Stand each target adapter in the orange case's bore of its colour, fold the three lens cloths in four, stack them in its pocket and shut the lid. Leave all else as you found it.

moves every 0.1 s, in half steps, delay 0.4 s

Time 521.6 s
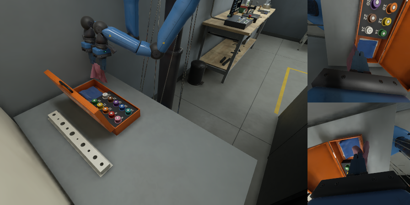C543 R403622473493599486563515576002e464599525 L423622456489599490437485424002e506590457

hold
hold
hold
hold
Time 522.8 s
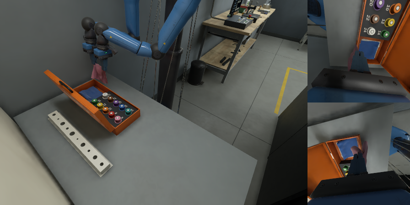C543 R406625475496599489563511577002e466599526 L426625458491599493436489424002e507590457

R518532522511500491500 L520530520511500491500
R516534518512500490500 L516534518512500490500
R512534516512500493500 L512534516511500491500
R509532514510500494500 L510532512511500491500
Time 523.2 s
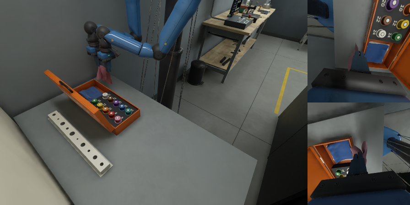C543 R410631480502600495564502577002e469599529 L431631463497600499436498423002e510591458

R508526509507500493500 L508526509510500494500
R506520506506500494500 L506520506507500496500
R503514505505500497500 L505514504505500497500
R502508503503500498500 L502506503
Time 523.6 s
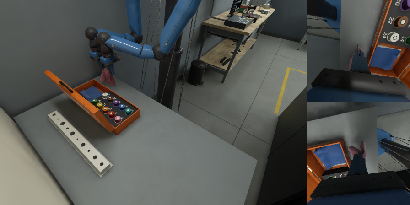C543 R413639484508600504563492577002e470598529 L434639467505600508436509423002e510592457

R499502498 L499502498
R497500495 L495502496
R491502489 L491502489
R485502484 L487502482
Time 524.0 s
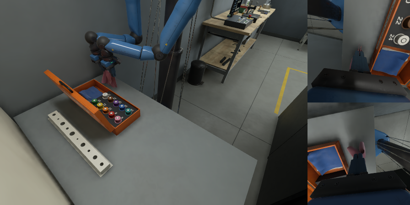C543 R414642485512599508563487576002e469599529 L435642468507599512437514424002e510592457

R481502477 L482504476
R480502475 L480504475
R480502475 L480504475
R480504475 L478502473
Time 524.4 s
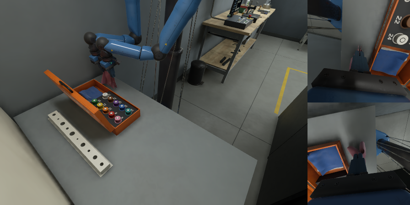C543 R412643483512599508563486576002e467599527 L433642466507599512437514424002e508591456

R478502473 L478502473
R480502475498500501500 L480502475498500501500
R480502475 L480502475497500502500
R478502473498500504500 L478500473
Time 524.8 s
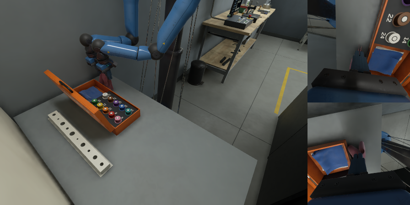C543 R408643477512599508563486576002e461599523 L428643460507599512437514424002e504589454

R478500473 L478500473498500501500
R477500474498500501500 L478500473497500502500
R477502474497500502500 L480504475497500502500
R480504475 L480504475497500502500
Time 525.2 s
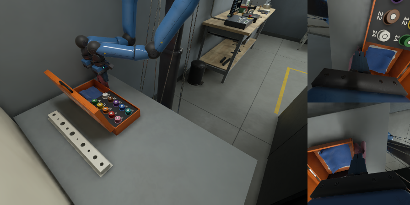C543 R403644471511599507563488577002e456599519 L423644454507599511437512424002e499586452

R480506475497500502500 L478506473495500503500
R478508473495500503500 L478508473496500505500
R480510475494500506500 L480508475496500505500
R480510475494500506500 L481510474495500503500
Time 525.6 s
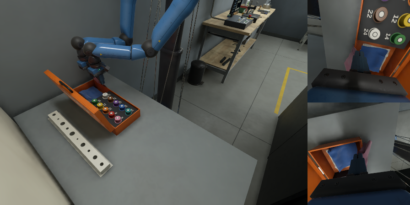C543 R398645465510599505563490577002e452598515 L418645449505599509437510423002e495583451

R480510475493500504500 L481510474495500503500
R481512477493500504500 L481514477494500506500
R482516478494500506500 L481516477493500507500
R482518478494500506500 L482518478493500507500
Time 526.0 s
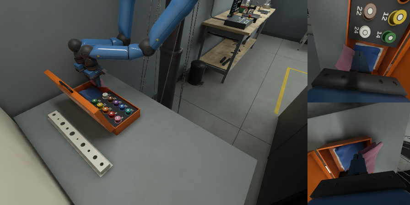C543 R393647460506600501563495577002e449597512 L414647443502600505436506423002e491581449

R486518481494500506500 L486518481494500506500
R488516484494502506500 L488514484493500504500
R491510489 L491510489495500503500
R494506494497500502500 L494506494
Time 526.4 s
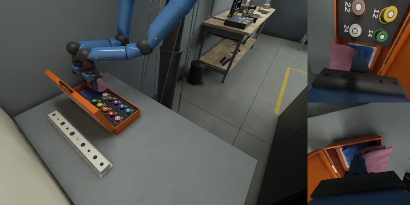C543 R389650454503600497563501577002e447596510 L409650438498600500436499423002e489579448

hold
hold
hold
hold
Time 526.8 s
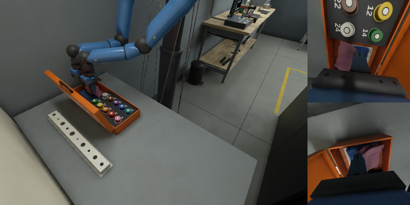C543 R387653452500600493564505577002e446596509 L407653435496600497436495423002e487577447

hold
R501498497 L502500499
hold
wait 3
R498502501 L502502499498500501500
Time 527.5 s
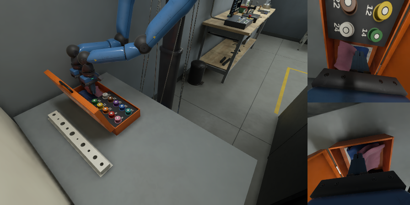C543 R387653451500600493564505577002e446596509 L407653435496600497436495423002e487577447

R496504498 L498506497
R494508494498500501500 L495510496498500501500
R493512493498500504500 L492514491498500504500
R489516490496500505500 L491520489496500505500
R489518490 L490522488495500503500
R488518489497500502500 L490522488495500503500
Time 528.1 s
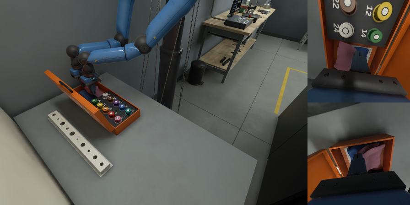C543 R386654451500600493564506577002e446596509 L407654434495600497436494423002e487577447

R488516489495500503500 L489520486
R490514488 L490518488498500504500
R491512489498500504500 L491516489
R493508493 L495512492498500501500
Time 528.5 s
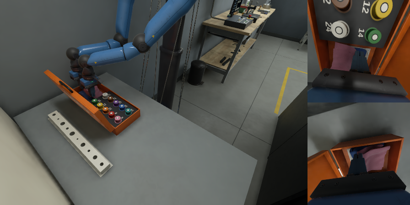C543 R384658449498600491563509577002e445596508 L405659432493600494437491423002e484574446

R498504497 L497504495
R499500498
hold
hold
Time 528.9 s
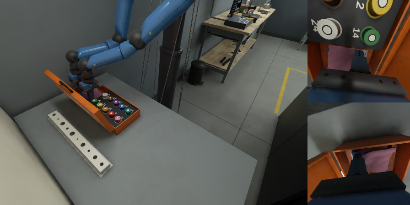C543 R382661446495599488563512577002e443595507 L402663429491599492437488423002e478568445

hold
R500498500500502500514 L499500498498500501514
hold
R500498500 L500498500
R500496500 L499496498
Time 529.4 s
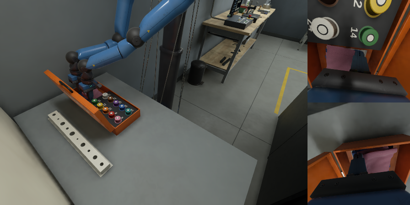C543 R382661446495599488563512576002e443595506 L402663429490599492437488423002e478568445

R498494497 L497494495
R495492492 L493492493
R491490489498500501500 L491490489
R491484489 L490484488498500501500
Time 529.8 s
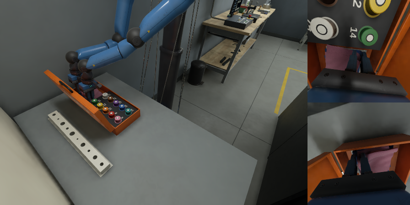C543 R381661446495599488564512576016e443595506 L402663429490599491437487424016e478568445

R492474491498500501500 L492474491
R497466495 L499466498
R505456504 L503452505
R510450512503500498504 L512444511502500496504
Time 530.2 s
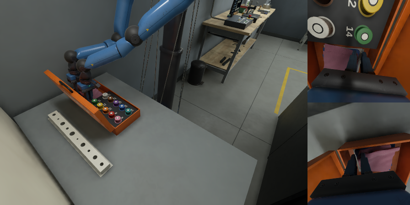C543 R380658444495599487564513576016e442595505 L400661426490599491437486424016e476566443

R513456520508500495500 L525448513506500491500
R514464526513500494507 L533458515510502489508
R515472531515500493500 L539466513510500489500
R518476532513500494503 L542470514508500490500
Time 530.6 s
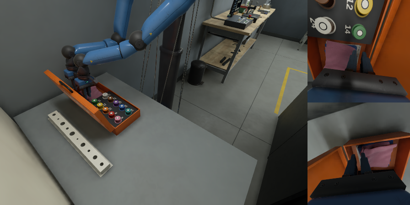C543 R380649444495599488564513576016e442595505 L401651427491599491437487423016e483573445

R523480533510500496500 L546478516506500494500
R527486535 L548486517504500495504
R530490536502500499500 L551490520
R531492537502500499504 L551492520
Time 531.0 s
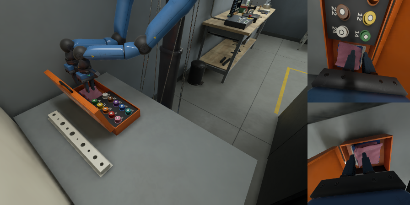C543 R384642451499600497564503577026e443595506 L409642430498600498436497423024e489578445

R531494537 L551494520
R531496537 L549496518500500500504
R530494536 L549496518
R529494534 L548496517
